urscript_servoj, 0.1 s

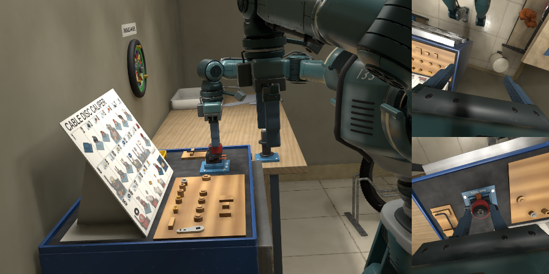R joints 78 78 -72 105 89 -96 31, 410 -411 86, 0 0 -100, 8 100 0, 41. L joints 132 50 -98 120 -54 98 -110, 326 183 263, 0 0 -100, 0 100 0, 110. Torso joints 459. Base. Camera 419 954 466, 1 -97 -26, -100 1 -8
servoj([1.3585, 1.3557, -1.2645, 1.8309, 1.5544, -1.6766, 0.5463]) # right
rq_move(161) # right
servoj([2.3121, 0.8785, -1.7119, 2.0868, -0.9486, 1.7160, -1.9205]) # left
rq_move(0) # left
set_torso([0.459])
set_base([0.000, 0.000, 0.0000])

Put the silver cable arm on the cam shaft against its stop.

servoj([1.3669, 1.3522, -1.2579, 1.8312, 1.5593, -1.6905, 0.5501]) # right
rq_move(149) # right
